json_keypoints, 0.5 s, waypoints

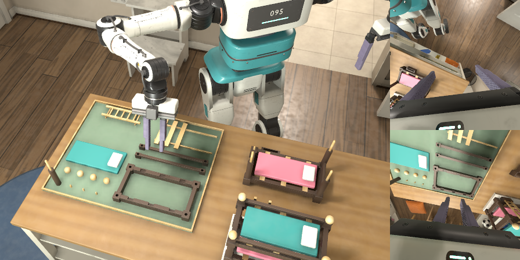R 422 -511 241, 30 -16 -94, 49 87 0, 34. L 380 280 333, 0 0 -100, 0 100 0, 128. Base. Camera 1118 -606 1235, -57 19 -80, 31 95 0
{"right": {"points": [386.5, -491.7, 354.2, 409.2, -534.8, 241.3, 435.3, -487.9, 241.4]}, "left": {"points": [380.4, 280.2, 453.4, 380.3, 354.1, 333.3, 380.4, 206.1, 333.5]}, "base": [0.0, 0.0, 0.000]}

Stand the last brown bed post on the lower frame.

{"right": {"points": [335.4, -671.5, 331.9, 340.9, -719.8, 219.0, 382.0, -685.3, 218.9]}, "left": {"points": [380.3, 280.0, 453.5, 380.2, 354.0, 333.5, 380.3, 206.0, 333.5]}, "base": [0.1, 0.0, 0.000]}
